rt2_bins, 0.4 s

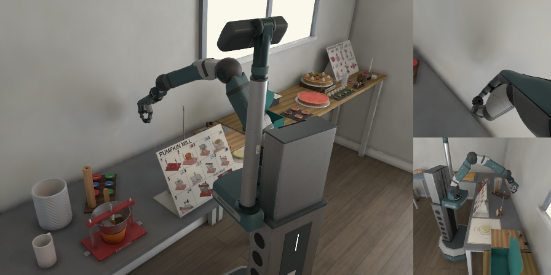R 650 239 227, 0 -1 -100, 93 36 0, 10, tips 15 30 124, 15 65 125, 7 45 63. Base. Camera -878 866 1039, 74 -47 -48, -53 -85 2

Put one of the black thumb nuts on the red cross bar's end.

0 96 198 129 128 128 159 255 128 128 128 128 128 128 128 128 128 128 128 128
